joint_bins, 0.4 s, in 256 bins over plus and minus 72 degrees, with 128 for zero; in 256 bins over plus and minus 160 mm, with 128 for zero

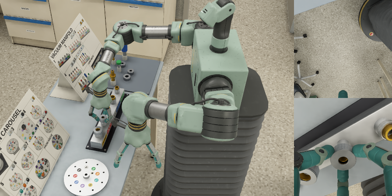R joints 85 16 -100 90 -123 93 31, 499 -28 944, 0 0 -100, -96 -29 0, 31, tips 0 -23 146, 21 12 146, -20 12 146. L joints -9 126 11 130 -84 80 -72, 326 360 1162, 0 0 -100, 0 -100 0, 142, tips 0 82 147, 71 -41 147, -71 -41 147. Torso joints 456. Base. Camera 298 1178 2190, 0 -73 -68, -100 -1 1

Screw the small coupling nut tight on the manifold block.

120 129 140 128 115 140 206 28 128 127 128 128 129 129 128 128 128 128 128 128 128 128 128 128 255 128 128 128 128 128 128 128 128 128 128 128 128 128
